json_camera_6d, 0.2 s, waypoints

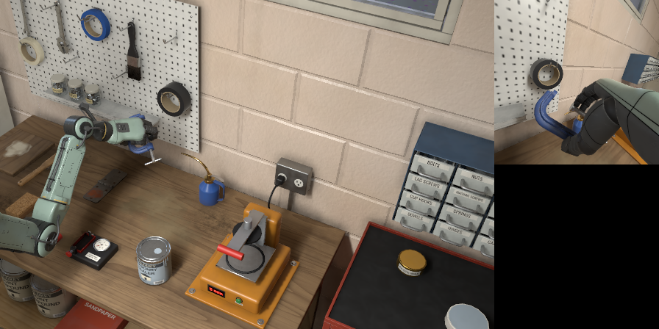R -369 -90 1847, 9 32 94, 96 -29 0, 70, tips 19 8 149, 30 98 150, 9 97 150, -14 51 67. Camera 1437, 5 -77 -63
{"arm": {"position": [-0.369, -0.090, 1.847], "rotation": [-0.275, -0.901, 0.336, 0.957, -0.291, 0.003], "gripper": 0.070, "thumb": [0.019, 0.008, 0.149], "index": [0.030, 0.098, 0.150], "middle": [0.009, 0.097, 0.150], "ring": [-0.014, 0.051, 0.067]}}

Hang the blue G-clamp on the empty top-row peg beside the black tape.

{"arm": {"position": [-0.363, -0.114, 1.835], "rotation": [-0.207, -0.944, 0.257, 0.969, -0.234, -0.078], "gripper": 0.056, "thumb": [0.023, 0.053, 0.141], "index": [0.030, 0.079, 0.148], "middle": [0.007, 0.075, 0.144], "ring": [-0.014, 0.051, 0.068]}}
